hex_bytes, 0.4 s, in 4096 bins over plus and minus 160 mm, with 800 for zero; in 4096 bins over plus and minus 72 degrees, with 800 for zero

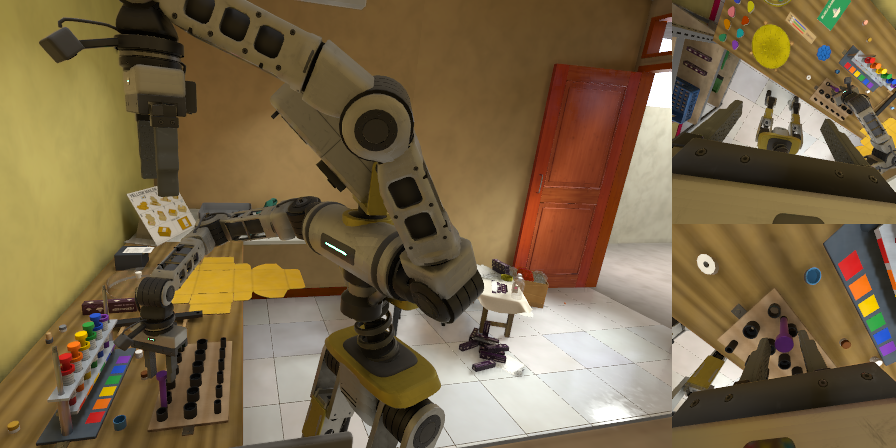R -364 592 739, 0 100 1, -98 -1 22, 40. L -212 81 454, 0 100 0, -56 0 83, 110. Base. Camera 693, 2 27 96, 100 -7 0

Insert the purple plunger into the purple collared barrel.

8017FE804800800800E22800800800800800800000800800800
